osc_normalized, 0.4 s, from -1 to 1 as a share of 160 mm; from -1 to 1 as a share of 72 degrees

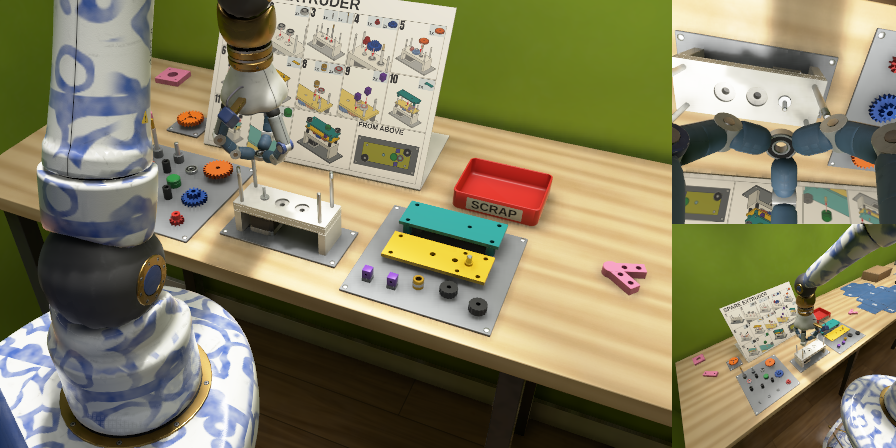R 458 19 133, 1 0 -100, 47 88 1, 16, tips 0 -18 132, 13 7 132, -12 7 132. Base. Camera -343 -363 694, 75 25 -62, 31 -95 -1

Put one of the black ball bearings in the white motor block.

[0.011, -0.129, -0.282, 0.003, 0.001, -0.070, 0.99, 0.000, 0.000, 0.000, 0.000, 0.000, 0.000, 0.000, 0.000, 0.000, 0.000, 0.000, 0.000]
